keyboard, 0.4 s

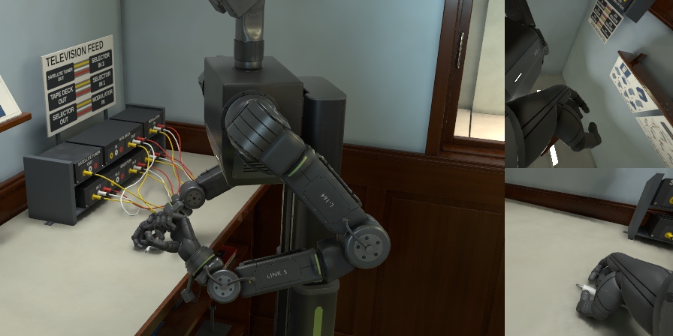R -269 888 1652, -15 84 -52, -96 -1 27, 10, tips 14 23 90, 14 55 92, 5 36 62, -8 34 54, -17 33 49. L -198 601 1225, -89 -41 -22, 2 43 -90, 11, tips 14 -23 91, 14 -56 92, 6 -37 63, -8 -34 56, -18 -33 50. Base. Camera 892, 1 36 93, 100 -3 0

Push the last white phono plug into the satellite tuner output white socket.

R> x7 thumb 0 4 0 index 2 -7 0 L> d1
